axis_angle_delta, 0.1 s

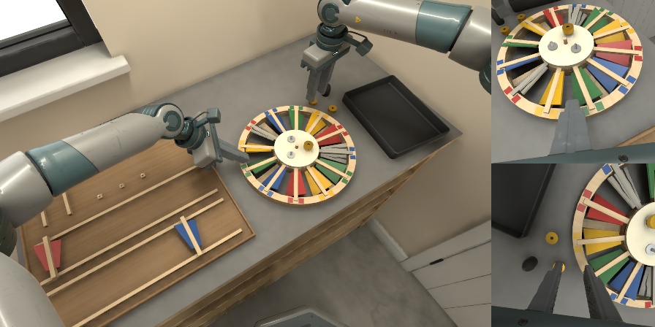R 762 -216 944, 1 0 -100, -40 92 0, 36. L 639 40 904, -4 -62 -79, -100 6 0, 0. Base. Camera 248 128 1549, 49 -12 -86, -28 -96 -3

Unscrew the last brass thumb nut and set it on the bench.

right position: -3.4 1.9 0.1; rotation: 0.01 0.02 -1.00 26.3
left position: 0.0 0.0 -0.4; rotation: 0.98 0.18 -0.08 0.4
base: 0.0 0.0 0.0
